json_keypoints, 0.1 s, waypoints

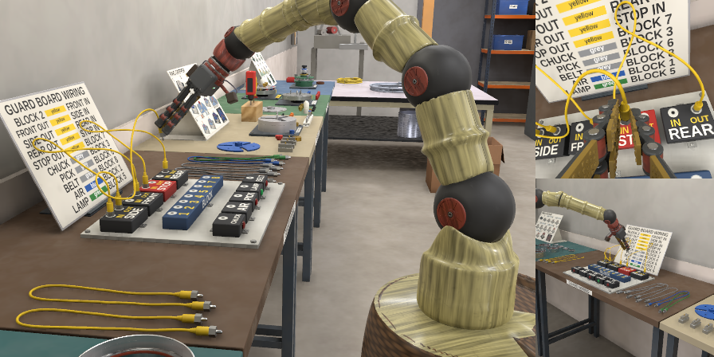R 491 -672 1059, 67 -12 -74, -40 -89 -22, 13. Base. Camera 573 812 1322, -22 -94 -27, -97 22 1
{"arm": {"points": [411.4, -657.2, 1147.1, 498.0, -657.5, 1062.4, 484.9, -686.5, 1055.3]}, "base": [0.0, 0.0, 0.000]}

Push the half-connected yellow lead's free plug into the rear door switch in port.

{"arm": {"points": [408.6, -698.0, 1114.3, 498.2, -715.1, 1035.7, 490.3, -733.2, 1033.1]}, "base": [0.0, -0.1, 0.000]}
